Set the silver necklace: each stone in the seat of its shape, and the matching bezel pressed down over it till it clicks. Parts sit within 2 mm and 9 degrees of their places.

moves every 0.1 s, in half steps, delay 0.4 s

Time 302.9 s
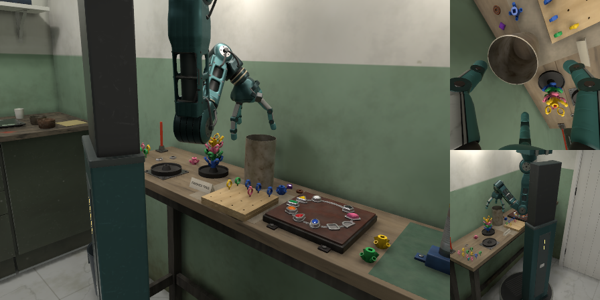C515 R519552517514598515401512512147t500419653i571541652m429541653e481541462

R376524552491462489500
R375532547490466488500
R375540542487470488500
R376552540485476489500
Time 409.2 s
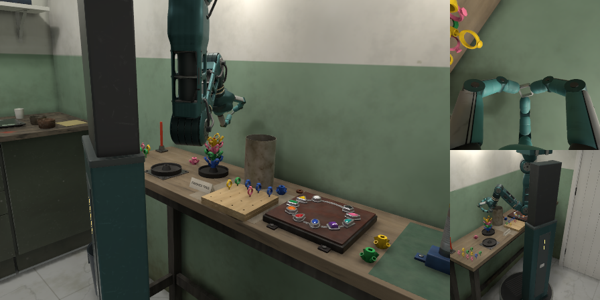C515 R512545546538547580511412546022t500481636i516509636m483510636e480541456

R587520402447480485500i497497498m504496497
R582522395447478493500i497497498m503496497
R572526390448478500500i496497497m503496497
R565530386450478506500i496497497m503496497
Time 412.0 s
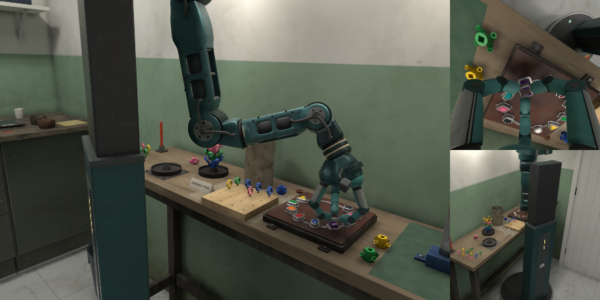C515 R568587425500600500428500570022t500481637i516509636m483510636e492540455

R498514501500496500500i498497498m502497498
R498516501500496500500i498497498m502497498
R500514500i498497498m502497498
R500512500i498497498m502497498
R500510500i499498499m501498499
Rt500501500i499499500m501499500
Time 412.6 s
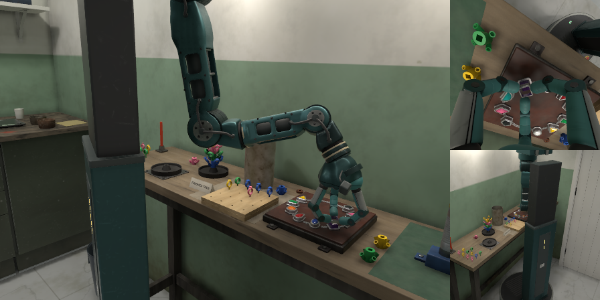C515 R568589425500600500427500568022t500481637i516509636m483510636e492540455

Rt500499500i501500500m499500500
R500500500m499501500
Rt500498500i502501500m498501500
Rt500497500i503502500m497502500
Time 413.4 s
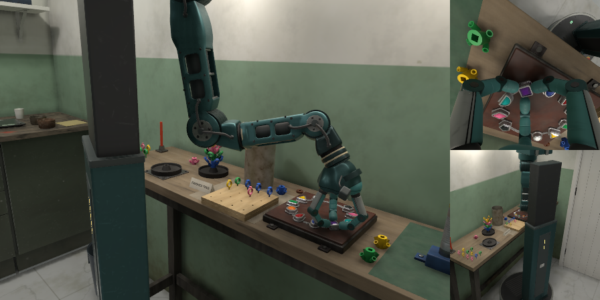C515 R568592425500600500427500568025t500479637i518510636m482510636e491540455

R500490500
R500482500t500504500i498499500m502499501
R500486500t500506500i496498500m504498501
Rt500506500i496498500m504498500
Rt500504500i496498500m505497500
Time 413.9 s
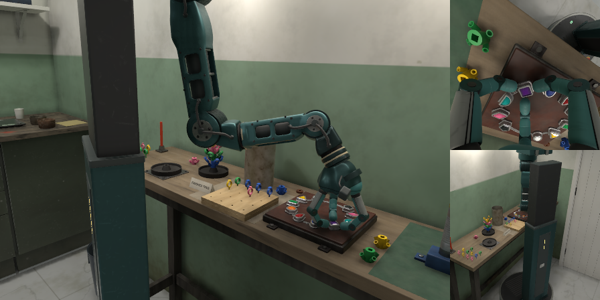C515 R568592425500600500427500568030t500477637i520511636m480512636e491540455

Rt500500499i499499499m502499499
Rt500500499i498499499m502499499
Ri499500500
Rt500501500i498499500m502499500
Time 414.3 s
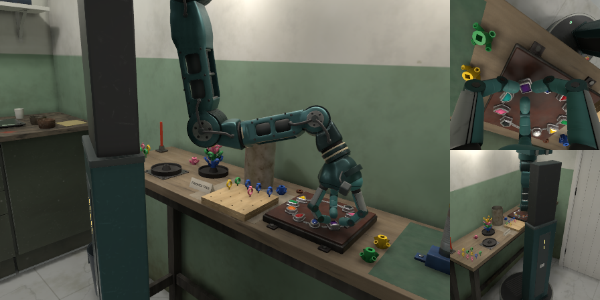C515 R568589425500600500427500568022t500482637i517510636m483510637e492540455

Rm502499500
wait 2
Rt500501500i499499500
hold
Rm501499500
Ri501500501m499500501
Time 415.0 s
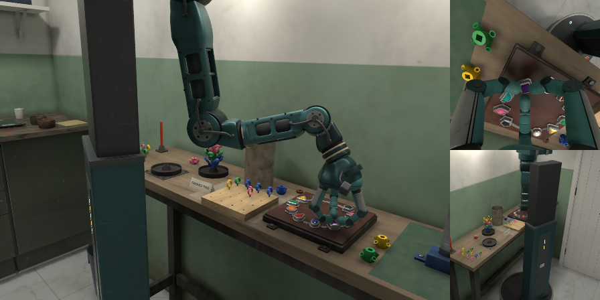C515 R568589425500600500427500568014t500484636i513508636m487507636e492540455

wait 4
R500506500
R500512500
R500518500
R498522501
R498528501t500500501
R498532501t500499501i500500501m500500501
R498532501t500500501i499500501m501500501
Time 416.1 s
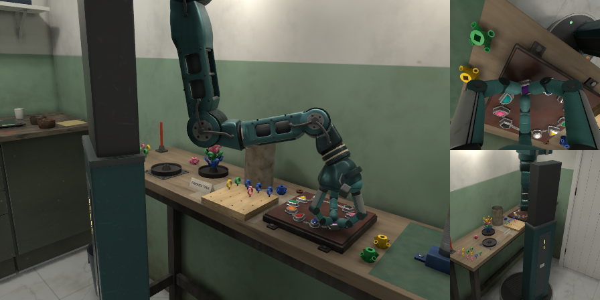C515 R568591425500600500427500568014t500485636i513508636m487508636e492540455

hold
hold
hold
R497508500t500499502i500500502m500500502
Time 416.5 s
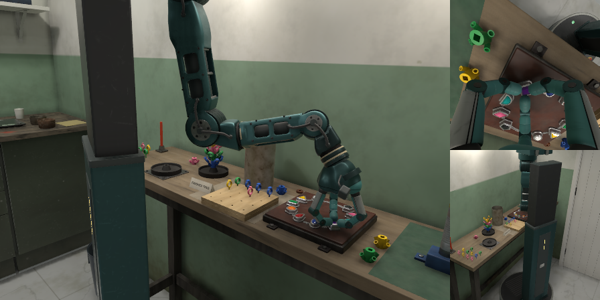C515 R568591425502600499427502568014t500485634i513508634m487508634e492540455

R497490500t500497503i502501503m498501503
R498476501t500495502i505503502m495503502
R494464502500496500500i504502501
R478456511500490500500t500492501i507504501m492504501
R457448521501484502500t500488500i510506500m489506500
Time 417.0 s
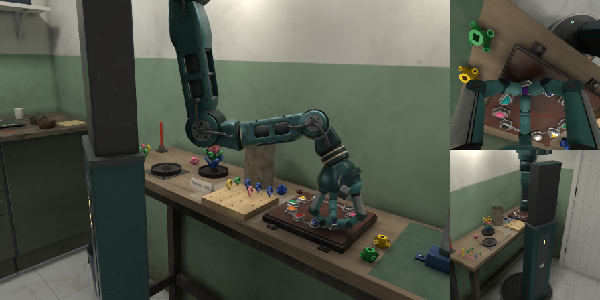C515 R568591425501600500427501568013t500485635i513507635m487507635e491540455

R437444534501478502500t500486504i514508506m486508506
R422444541501474502500t500485511i515509513m485509513
R420450545500476500500t500486515i514508515m487508515
R429456543500482500500
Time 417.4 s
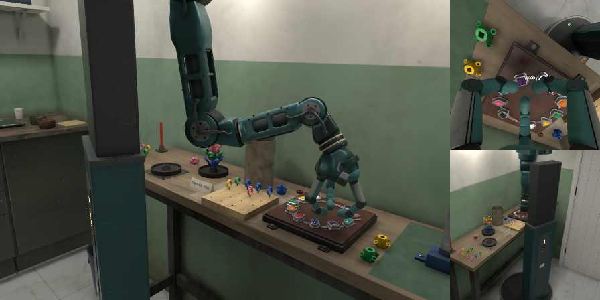C515 R565583427500600500423500564028t500477637i519511636m481511636e490540455

R448470532501490502500
R470482518501494502500
R488492508
Rt500499500
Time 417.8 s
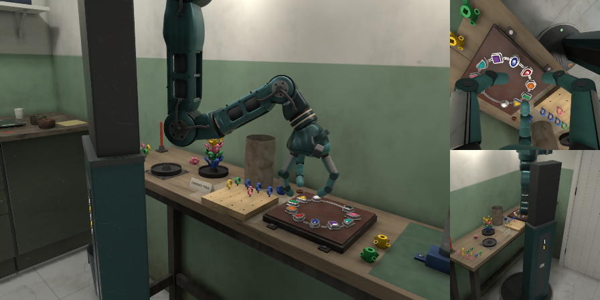C515 R549571435500600500413501550069t500458650i537522650m463522650e476541459

Rt500499500
hold
hold
hold
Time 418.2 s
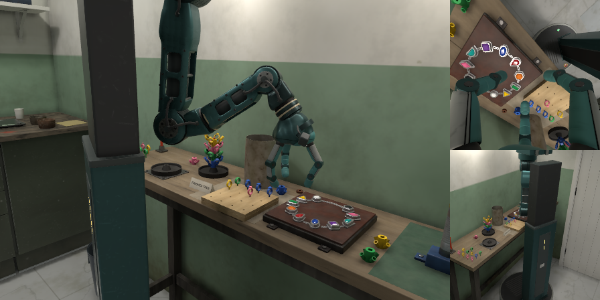C515 R543568439500600500411500546073t500456653i539523652m461522653e470540461

hold
hold
hold
hold
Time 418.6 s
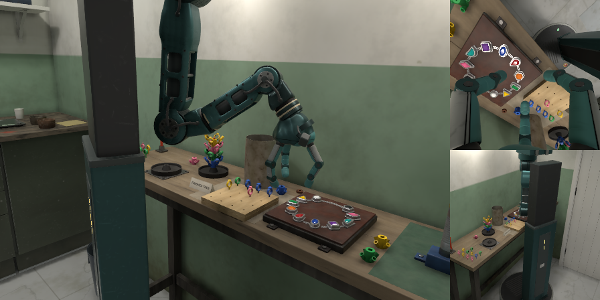C515 R543568439500600500411500547073t500455653i539523652m461522653e470540461

hold
hold
hold
hold
hold
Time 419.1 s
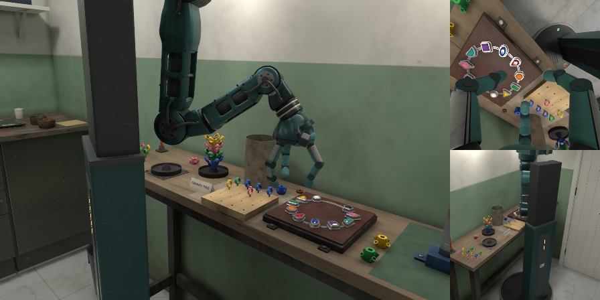C515 R543568439500600500411500547073t500455653i539523652m461522653e470540461

hold
hold
hold
hold
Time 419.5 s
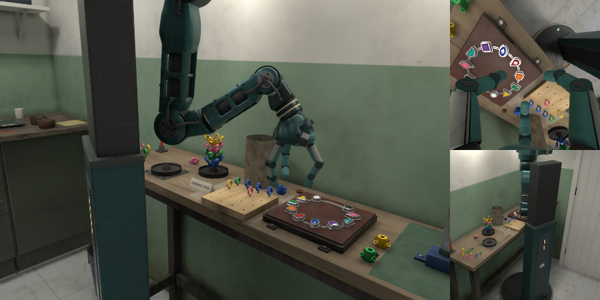C515 R543568439500600500411500547073t500455653i539523652m461522653e470540461

done
